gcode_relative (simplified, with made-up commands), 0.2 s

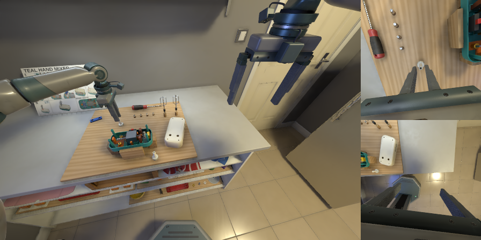R 451 -224 1194, 0 0 -100, 0 -100 0, 128. L 650 362 941, 0 0 -100, -99 -17 0, 27. Base. Camera 138 0 1404, 73 0 -69, 0 -100 0

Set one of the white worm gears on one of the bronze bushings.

T2 G91 G1 X0.2 Y-0.3 Z-11.3
